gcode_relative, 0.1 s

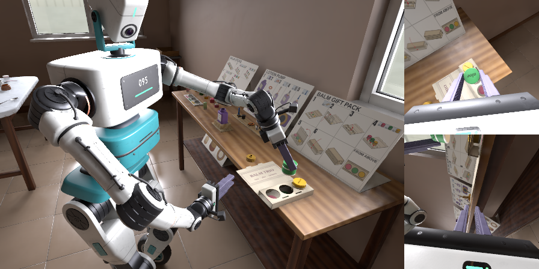R 405 158 0, 28 96 0, 0 0 -100, 19. L 614 151 142, 48 17 -86, 31 -95 -1, 47. Base. Camera 572 -641 628, -30 83 -46, 94 34 1

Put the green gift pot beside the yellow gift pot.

T2 G91 G1 X1.2 Y-2.5 Z-17.5 A0.0 B0.0 C0.0 S32.7
